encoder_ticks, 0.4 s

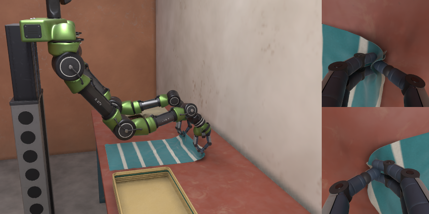R joints -10 31 72 -14 -63 -158, 718 -134 844, 4 1 -100, -98 17 -3, 0, tips 0 0 141, 12 3 145, -12 3 144. L joints -10 30 74 -13 -66 -159, 704 135 841, -1 -2 -100, 98 17 -1, 0, tips 0 6 142, 12 -6 145, -12 -5 145. Torso joints 588. Base. Camera 125 -1623 1539, 23 93 -28, 97 -24 0
1935,2397,2872,1888,1329,250,0,0,0,141,12,3,145,-12,3,144,1938,2388,2886,1902,1297,242,0,0,6,142,12,-6,145,-12,-5,145,588,0,0,2048

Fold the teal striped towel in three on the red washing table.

1936,2398,2875,1891,1323,248,0,0,11,134,12,-10,138,-12,-9,138,1938,2381,2903,1901,1293,241,0,0,-9,134,12,7,138,-12,8,139,588,0,0,2048
